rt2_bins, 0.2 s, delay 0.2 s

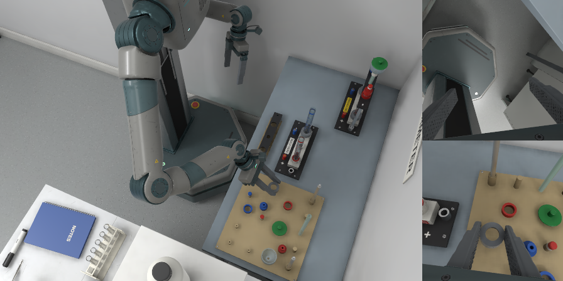R 543 -295 816, 64 0 -76, 0 -100 0, 41. L 200 116 837, 3 -39 -92, 71 -64 29, 128. Base. Camera 635 -850 2309, -24 38 -89, 91 41 -6

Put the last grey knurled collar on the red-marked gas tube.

0 131 138 162 128 128 138 193 128 128 128 128 128 128 0 128 128 128
